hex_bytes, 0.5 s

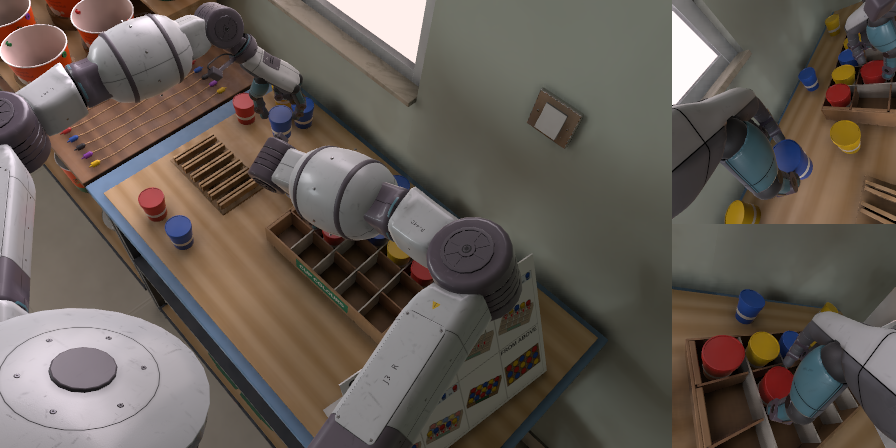R 26 1080 702, 0 100 -1, 100 0 0, 38, tips 21 16 153, 22 96 155, 9 55 82. L -103 1000 951, -1 100 1, -100 -1 2, 32, tips 22 -21 153, 22 -92 154, 9 -54 81. Camera 1169, 2 84 54, 100 -2 0

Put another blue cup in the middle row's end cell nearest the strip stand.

69B9DD3957FC8025AD9707FC7EE8018008318008007FE85DD2F5E67E67FD8077DEDC1800800800800800800800800800
